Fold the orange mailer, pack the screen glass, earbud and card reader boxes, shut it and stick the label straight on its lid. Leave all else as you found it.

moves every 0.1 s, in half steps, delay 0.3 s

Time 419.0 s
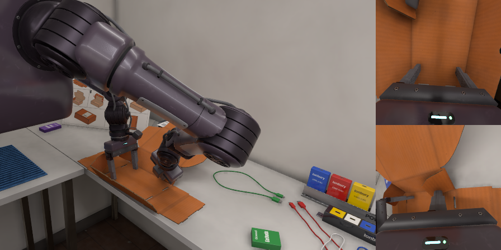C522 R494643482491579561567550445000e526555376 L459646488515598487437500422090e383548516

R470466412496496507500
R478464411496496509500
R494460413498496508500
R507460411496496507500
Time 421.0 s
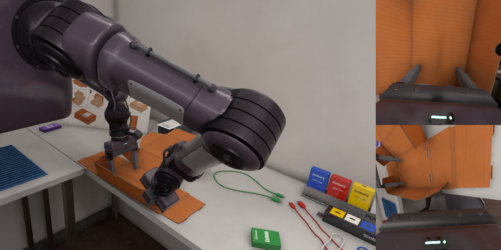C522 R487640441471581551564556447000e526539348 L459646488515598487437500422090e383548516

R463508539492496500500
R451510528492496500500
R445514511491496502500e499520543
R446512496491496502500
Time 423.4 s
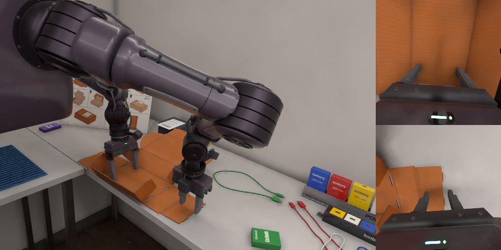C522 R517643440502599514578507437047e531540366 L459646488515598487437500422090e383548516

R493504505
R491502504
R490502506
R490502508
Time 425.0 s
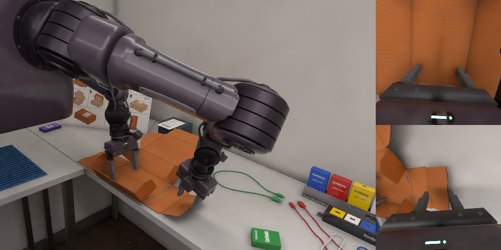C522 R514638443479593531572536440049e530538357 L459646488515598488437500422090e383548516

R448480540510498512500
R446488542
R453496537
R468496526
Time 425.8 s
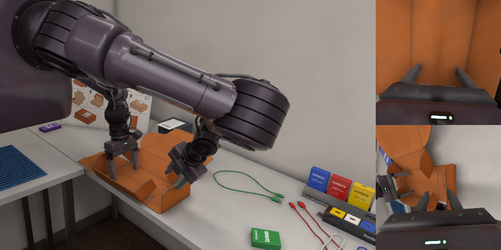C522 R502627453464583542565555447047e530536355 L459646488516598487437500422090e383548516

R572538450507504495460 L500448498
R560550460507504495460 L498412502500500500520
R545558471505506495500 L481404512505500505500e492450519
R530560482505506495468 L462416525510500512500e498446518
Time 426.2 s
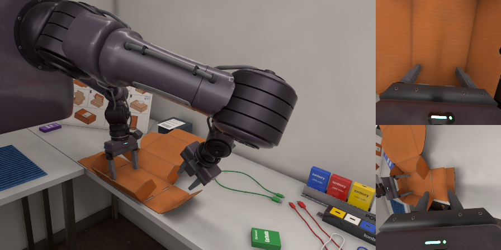C522 R516625443468582547565555447047e527531345 L459644488515598487437499422090e382547517

R518564494505506495500 L446446540514500519500e509444514
R510562502505506495500 L437472548517500524500e518444510
R503538505 L458488532513500517500e515464505
R498512500 Le512488501
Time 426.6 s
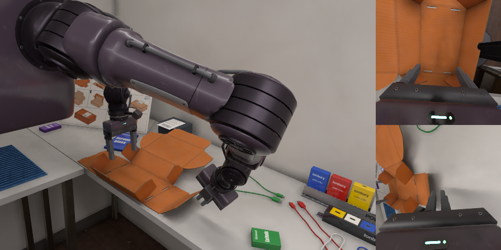C522 R525636438471581551564556448004e527533345 L456626491511599491437500422096e381538520

R496498499500500498500 L494500499
hold
hold
R498500500
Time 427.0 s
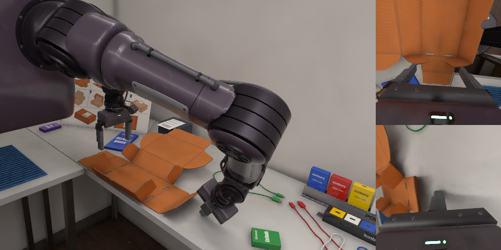C522 R527645438474580554564556447000e527537347 L448622498500600500437500422110e383530521

hold
hold
L498500500
hold
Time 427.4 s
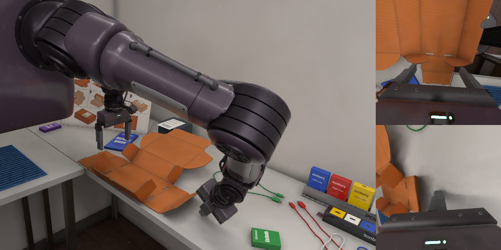C522 R527645438475580554564556447000e527537347 L447622497499600500437500422110e382530521

hold
L496500501
R496498499 L494500501
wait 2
R498498500 L498500500
hold
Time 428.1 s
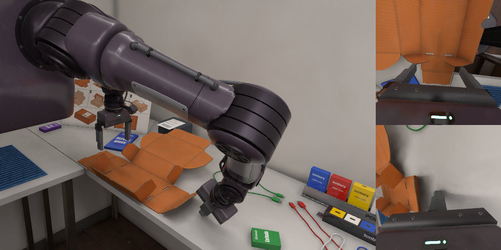C522 R527645438475580554564556447000e527537347 L447623498499600500437500422110e382530521

L505506505498500502500
L519518518493502503500e529490498
L522522521493502503500e533490497
L512518513498500502500e521500496
L497514497
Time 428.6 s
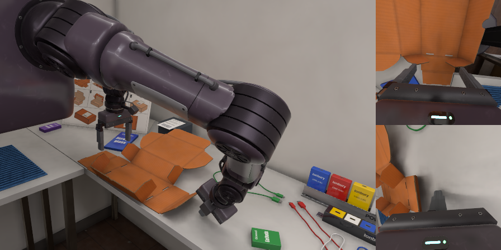C522 R526645438475580554564556447000e527537347 L448624498499600498437498422110e383530521

L488506489
L483506486
L485506484498500502500
L486510487500500502500
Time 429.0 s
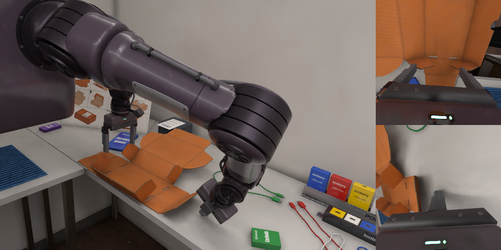C522 R527645438475580554564556447000e527537347 L451627500498600497437496423110e387529521

L488516487503500497500
L490518490503500497486
L491518492500500500500
L491520492500500502472
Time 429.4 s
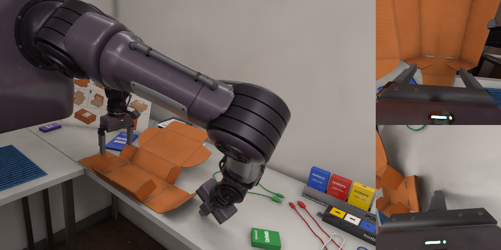C522 R527645438475580554564556447000e527537347 L449627498499600499437498422110e386530521

hold
L493524494498498500460
L495522497498498500473
L494522499500500500474
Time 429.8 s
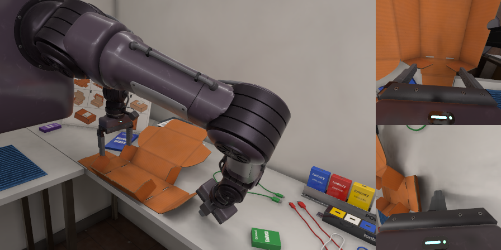C522 R526645438475580554564556447000e527537347 L449628497500600500437500423102e385530521

L494520499
L494518499500500500488
L494520499
L496518499498500502490
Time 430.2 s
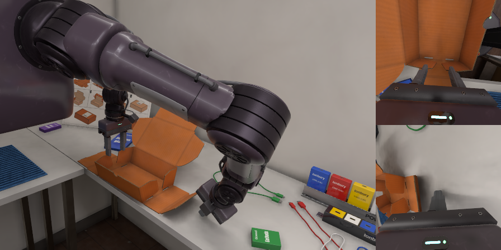C522 R526645438475580554564556447000e527537347 L449630497500600500437501422054e385531521

L496522499
L496518501
hold
L496516501500500500500
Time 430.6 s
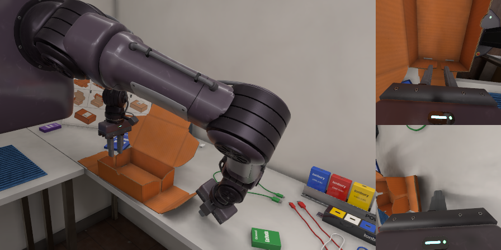C522 R526645438475580554564556447000e527537347 L449632496500600500437500422029e386532520

hold
hold
R490500508502500500500
R480502516503500503500
R473500521503500505500
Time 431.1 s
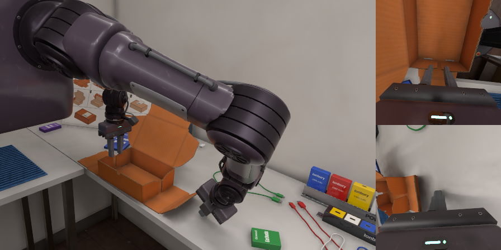C522 R526645438475580554564556447000e527537347 L449632496500600500437500422028e386533520

R473494521507500508510
R480480516514504511500
R488468510522508513530
R488464510526512512500
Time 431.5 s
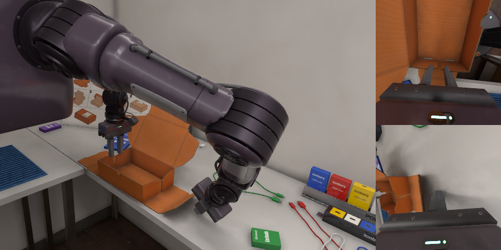C522 R522645442471577557562560450000e527539349 L449632496500600500437500422028e386533520

R480466516528514510540
R473472523527516508534
R465476527523516507540e495508495
R461480530522518505500e497514503
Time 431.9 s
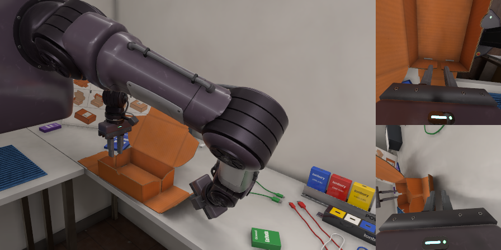C522 R519638444471563572552574457030e525538343 L449632496500600500437500423028e386533520

R456484533520516502517
R451486539512510503500
R446488542
R446490544
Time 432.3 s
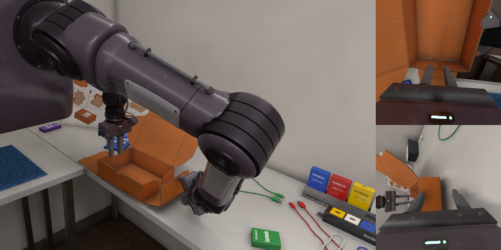C522 R512634450478550584545581463075e524539343 L449632497500600500437500423028e386533520

R446494542498500498477
R448494540495500493500
R451492537490498488500
R468496526483500482500
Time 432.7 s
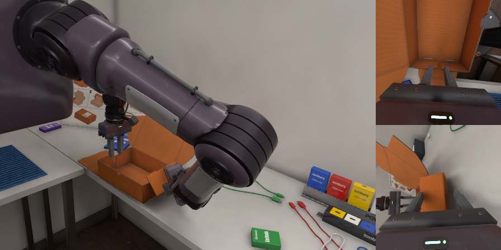C522 R501631459480547586543583465076e523545346 L449632496500600500437500423028e386533520

R483504513480500477500
R488508508481498475477
R493510505479500473500
R492508507479500473500e506508530
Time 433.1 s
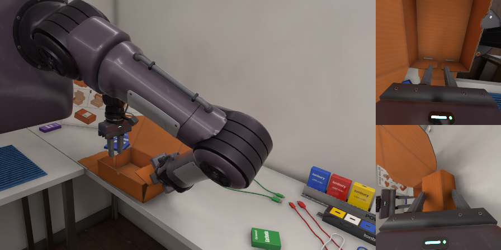C522 R492631466486556581552574457060e524548350 L449632497500600500437500423028e386533520

R493512505479500475500
R495514505479500475500
R495516503479498475500
R497518503479498475500
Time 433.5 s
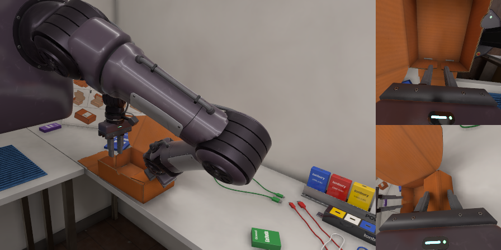C522 R491632466499570571565554447045e525550355 L449632496500600500437500423028e386533520

R497518505479500475500
R497516503479500475500
R497518503479500475490
R500524500476500477500
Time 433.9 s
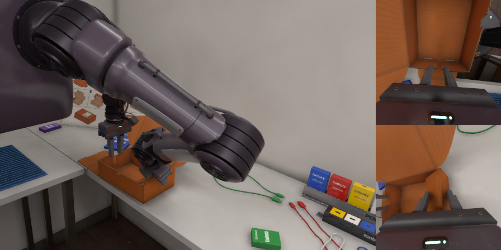C522 R491635467514580559574531440045e525554362 L449632496500600500437500423028e386533520

R503528497476500480487e479536542
R505532497479500491500e482530529
R507528497488500499467
R508518493494500501500
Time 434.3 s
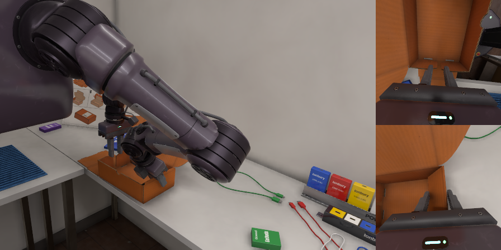C522 R491639467529585545578506437045e522560372 L449632496500600500437500423028e386533520

R508506491498500500460
R510500492500500500460
R512496490500500500467
R508490493
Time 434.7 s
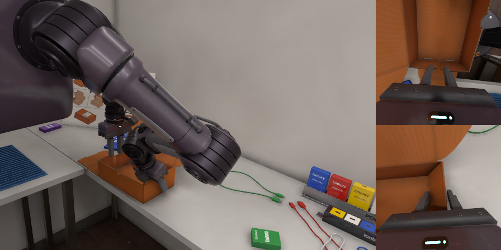C522 R492643466530587538578500437039e519564376 L449632497500600500437500423028e386533520

R498490502
hold
hold
hold
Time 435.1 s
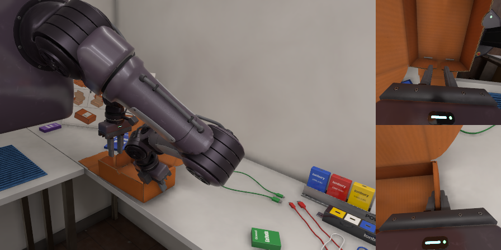C522 R494643464531588537578499437009e520563374 L449632497500600500437500423029e386533520

hold
hold
hold
hold
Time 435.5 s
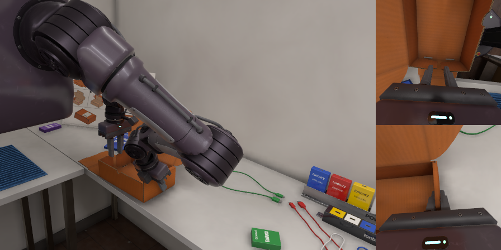C522 R494643464532588536578498437008e520564374 L449632497500600500437500423028e386533520

R493494505
R493498505504500501509
R493502505508498500500
R493508505511498498500
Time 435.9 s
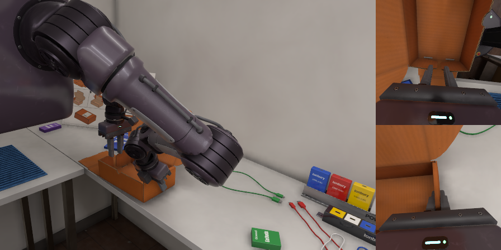C522 R494643464532587536577498437008e520564374 L449632497500600500437500423028e386533520

R493510505511500494500
R493512505507500495500
R493518503
R493524503 L494516499
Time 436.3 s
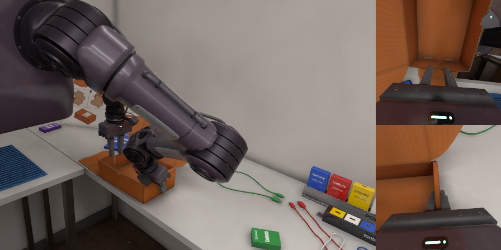C522 R494644464533585540578500437010e521562374 L449632497500600500437500423028e386533520

R493530503
R493532503
R493536503503498497500
R493536503
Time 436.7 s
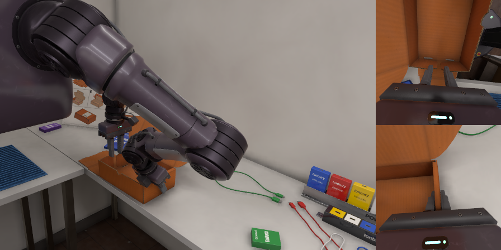C522 R494645464534585541577500436011e522561375 L449632497500600500437501423028e386533520

R493536503
R493528503503498497490 L494510499
R493512503 L494498499
R493504503 L491482502498494500519
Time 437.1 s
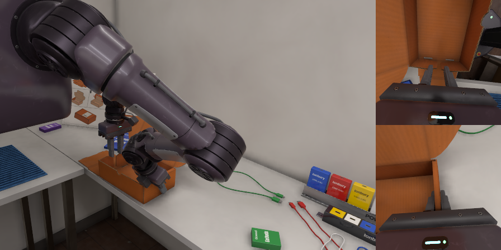C522 R494645464533585541577500436010e521562375 L449632496501600501437501423028e386533520

L484462507498482498500
L478460509498474498500
R495504503505500495500 L475478513498468498500
L472494515498466498500e467494503
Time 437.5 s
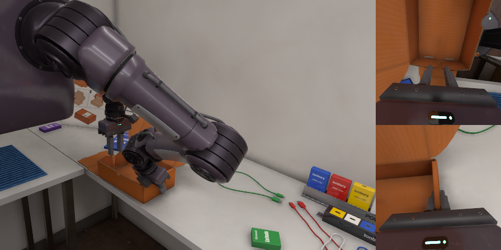C522 R494645464533585540578500437009e521562374 L447628498501600499442500419030e383531521

L474500515499466496500e467496501
L476500515499466496500
L476500515498466498500
L474500515498466498500
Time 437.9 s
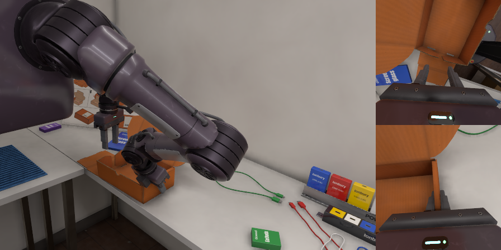C522 R494645465533585541578500438009e521562375 L442625501503600499464500407048e374529522

L474500515498466498500
L476500515498466498500
L476502515499466496500
L477504513499466496500
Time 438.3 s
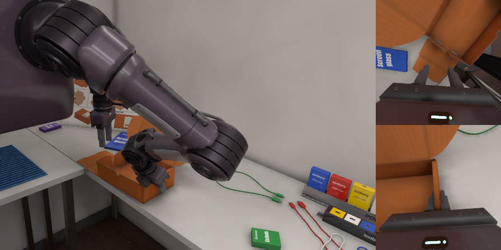C522 R494645465533585541578500438009e521561375 L438625504505600499487499401048e368530522

L479506514498466498500
L478508516498466498500
L478512516498466498500
L481514514499466496500
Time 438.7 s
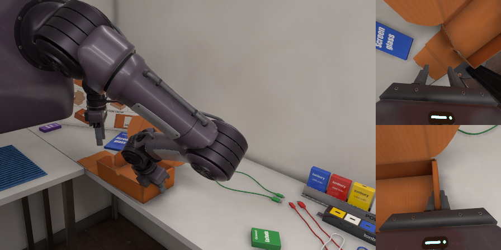C522 R494645465533585541578500438009e521561375 L433626507508600499514498401048e360530521

L481516514501466496500e481500494
L481520514500466498500
L484524515498466498500
L485530513499466496500
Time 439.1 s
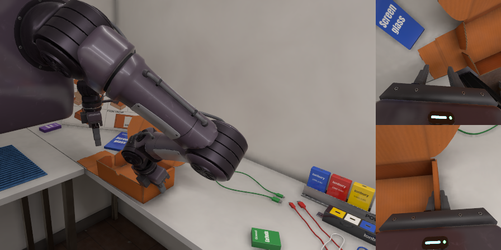C522 R494645465533585541578500438009e521561375 L428629511510599501539497408048e354531519

L487534514499466496500
L487540512498466498500
L489542512498466498500
L492532510499474496500
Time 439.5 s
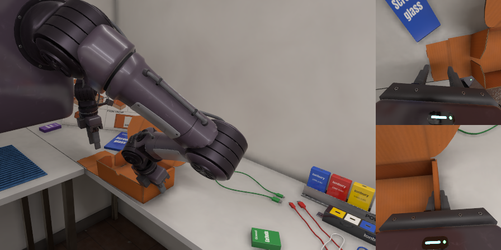C522 R494645465533585541578500438009e521561375 L425635515512599503562495422048e350533518

L495514505500488498500
L498502500
hold
hold
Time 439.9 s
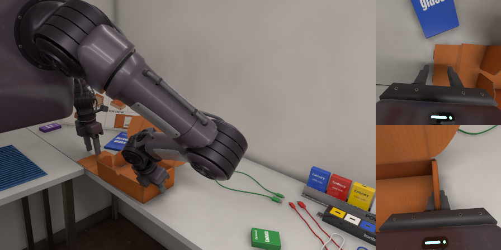C522 R494645465533585541578500438009e521561375 L423643517513599504578493437048e349536516

hold
hold
L503498497
hold
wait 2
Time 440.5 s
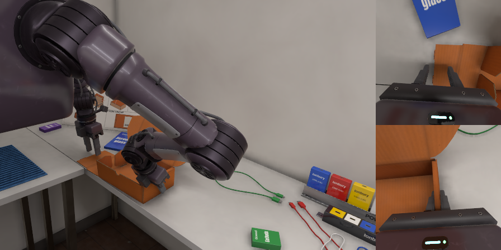C522 R494645465533585541578500438009e521561375 L423643517513599505578493437048e349536516

L500512492
L501524488498500502500
L503520488
L504512493
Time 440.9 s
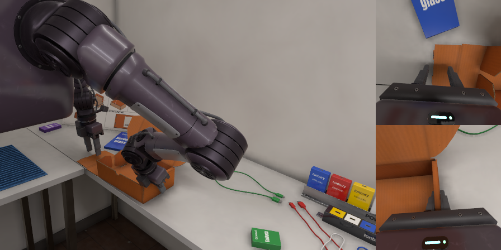C522 R494645465533585541578500438009e521561375 L423643517513599505578493437048e349536516

L506504493
L508502493
L508502491
L510500492e511498504
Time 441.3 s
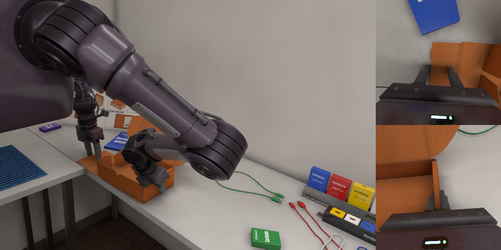C522 R494645465533585541578500438009e521561375 L424647515512599504578493438048e351539516

L508496491497500497500
L505490495495500495500
L506484493492500490500
L508478493489500485500
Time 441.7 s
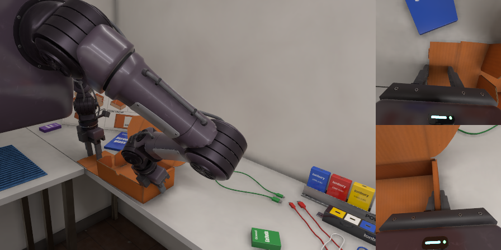C522 R494645465533585541578500438009e521561375 L425647514511599504578494438049e353539517

L508474491486500479500
L510472490481500473500
L513470486478500471500
L516468485476502470500
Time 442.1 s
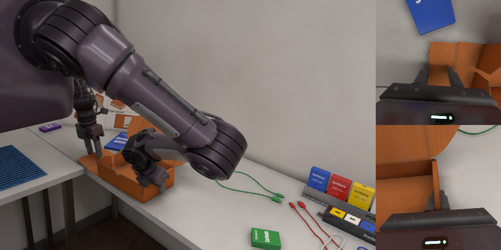C522 R494645465533585541578500437009e521561375 L425643514521598497577481439049e346536515

L521468480478502471500
L527468477480500471500
R498504502 L535470471483500476500
L538474465485502483500
